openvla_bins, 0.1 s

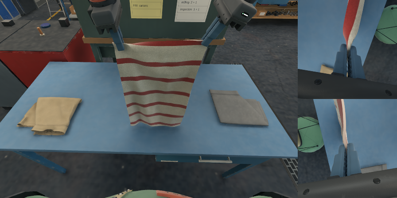R 170 -174 411, -34 51 79, 1 -84 54, 3. L -87 -166 425, 14 53 83, -1 84 -54, 4. Base. Head 0 50. Camera 1520, 0 -64 -77

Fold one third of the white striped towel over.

128 132 125 123 128 128 0 127 133 125 122 128 128 0 128 128 128 128 128
